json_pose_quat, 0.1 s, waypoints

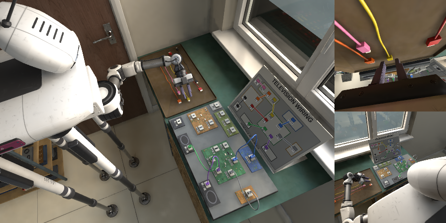R 656 93 33, -2 -70 -71, 100 -3 0, 27. Base. Camera 377 -591 1006, 11 54 -83, 93 -36 -11
{"arm": {"position": [0.656, 0.093, 0.033], "rotation": [0.263, 0.662, 0.646, -0.273], "gripper": 0.027}, "base": [0.000, 0.000, 0.000]}

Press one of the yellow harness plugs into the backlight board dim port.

{"arm": {"position": [0.655, 0.093, 0.026], "rotation": [0.264, 0.662, 0.647, -0.272]}}
